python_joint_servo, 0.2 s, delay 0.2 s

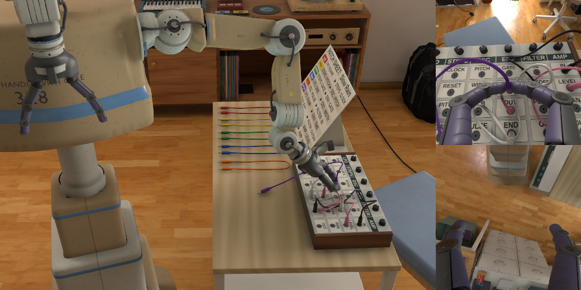R joints 142 -12 -95 80 -83 52 92, 284 11 1239, 0 0 -100, 0 100 0, 126, tips 0 -74 146, 0 74 147. L joints 37 86 -101 98 -14 -55 -106, 189 709 837, 18 70 -69, 97 -26 0, 5, tips 0 12 130, 0 -10 131. Torso joints 581. Base. Camera 1145 78 1732, -79 23 -57, 28 96 -2
right.servo_j([2.472, -0.206, -1.656, 1.388, -1.455, 0.910, 1.611])
right.gripper.move(0.126)
right.move_thumb(0.000, -0.074, 0.146)
right.move_index(0.000, 0.074, 0.147)
left.servo_j([0.642, 1.498, -1.768, 1.704, -0.240, -0.968, -1.848])
left.gripper.move(0.005)
left.move_thumb(0.000, 0.012, 0.130)
left.move_index(0.000, -0.010, 0.131)
torso.move(0.581)
base.move(0.000, 0.000, 0.000)

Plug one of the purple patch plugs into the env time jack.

left.servo_j([0.647, 1.515, -1.760, 1.729, -0.258, -0.977, -1.845])
left.gripper.move(0.000)
left.move_thumb(0.000, -0.008, 0.115)
left.move_index(0.000, 0.019, 0.107)
